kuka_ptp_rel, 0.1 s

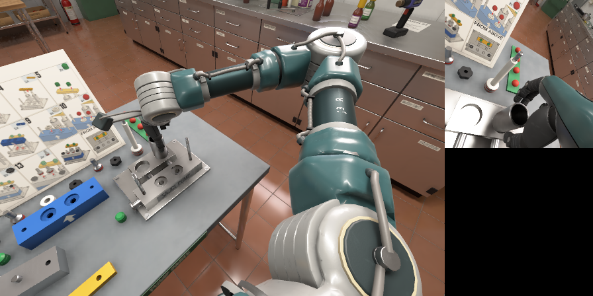R joints 106 65 -107 126 57 -76 82, 503 -218 940, 1 1 -100, 96 -28 0, 50, tips 15 14 125, 24 79 125, 7 79 125, -10 41 60, -22 40 55. Torso joints 628. Base. Head -47 49. Camera 107 -61 1347, 45 -48 -75, -73 -69 0

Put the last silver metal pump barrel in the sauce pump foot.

PTP_REL {A1 0.43, A2 0.01, A3 0.37, A4 0.11, A5 0.63, A6 -0.46, A7 -0.25}
GRIP(49.7)
SET_ring({ring_x 0.1, ring_y 1.9, ring_z -0.1})
SET_little({little_x -0.2, little_y 0.1, little_z 1.1})
